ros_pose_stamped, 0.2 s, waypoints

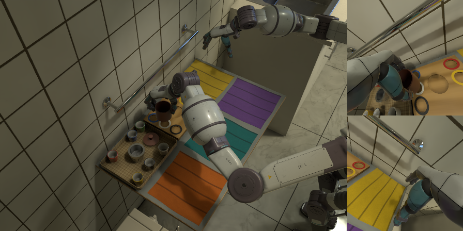R 834 -159 166, 0 0 -100, 100 0 0, 119, tips 21 -14 152, 30 130 154, 6 130 155. L 879 287 140, 0 1 -100, -98 -18 0, 66, tips 22 -11 153, 30 -99 155, 6 -97 154. Base. Camera 310 1066 1278, 35 -52 -78, -85 -52 -2
right_pose: {position: {x: 0.8336, y: -0.1593, z: 0.1664}, orientation: {x: 0.707, y: 0.707, z: 0.000, w: 0.000}}
right_gripper: {position: 0.1190}
right_thumb: {thumb_x: 0.0213, thumb_y: -0.0136, thumb_z: 0.1519}
right_index: {index_x: 0.0299, index_y: 0.1296, index_z: 0.1536}
right_middle: {middle_x: 0.0057, middle_y: 0.1302, middle_z: 0.1545}
left_pose: {position: {x: 0.8795, y: 0.2867, z: 0.1399}, orientation: {x: -0.768, y: 0.640, z: 0.002, w: 0.004}}
left_gripper: {position: 0.0662}
left_thumb: {thumb_x: 0.0218, thumb_y: -0.0114, thumb_z: 0.1532}
left_index: {index_x: 0.0301, index_y: -0.0989, index_z: 0.1545}
left_middle: {middle_x: 0.0059, middle_y: -0.0970, middle_z: 0.1545}
base: {forward: 0.0000, left: 0.0000, turn_left: 0.000}

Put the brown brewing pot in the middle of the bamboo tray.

right_pose: {position: {x: 0.8334, y: -0.1595, z: 0.1664}, orientation: {x: 0.707, y: 0.707, z: 0.000, w: 0.001}}
left_pose: {position: {x: 0.8776, y: 0.2461, z: 0.1388}, orientation: {x: -0.746, y: 0.666, z: 0.002, w: 0.004}}
left_gripper: {position: 0.0515}
left_thumb: {thumb_x: 0.0225, thumb_y: -0.0260, thumb_z: 0.1523}
left_index: {index_x: 0.0299, index_y: -0.0891, index_z: 0.1535}
left_middle: {middle_x: 0.0060, middle_y: -0.0913, middle_z: 0.1535}
base: {forward: 0.0000, left: 0.0001, turn_left: 0.000}
